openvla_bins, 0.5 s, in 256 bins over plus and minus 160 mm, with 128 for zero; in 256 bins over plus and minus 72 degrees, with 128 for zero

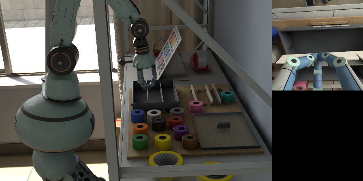R 43 -18 1689, 11 92 37, 54 -37 76, 0, tips 0 -7 146, 6 2 146, -8 5 147. Base. Camera 736, -5 -92 -39

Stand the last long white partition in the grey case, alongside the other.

129 132 134 129 128 128 19 128 128 128 128 128 128 128 128 128 128 128 128
